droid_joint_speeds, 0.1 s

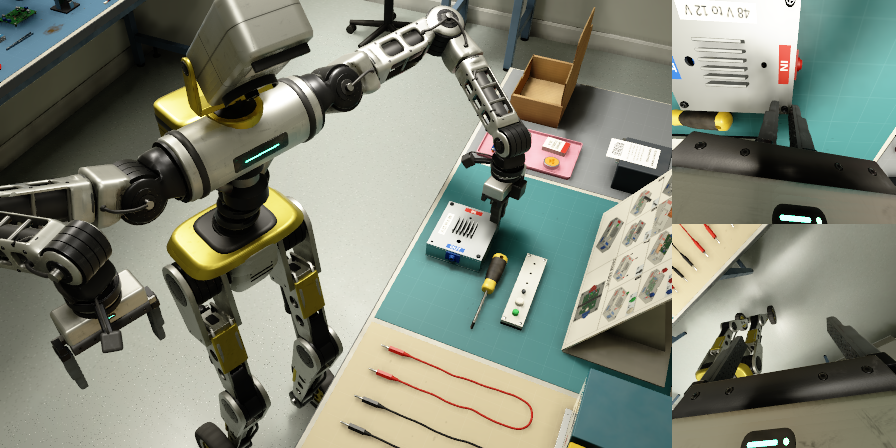R joints 10 111 13 112 119 -103 25, 310 -394 1199, 0 0 -100, 0 -100 0, 110. L joints 31 95 -56 108 86 -65 -153, 313 471 905, 0 0 -100, -21 98 0, 15. Torso joints 468. Base. Camera 936 -515 2005, -54 45 -71, 65 76 -2

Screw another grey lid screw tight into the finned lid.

[0.00, 0.00, 0.00, 0.00, 0.00, 0.00, 0.00, 0.00, -0.03, 0.00, 0.03, 0.01, -0.02, 0.01, 2.26, 0.87, 0.000, 0.000, 0.000, 0.00]
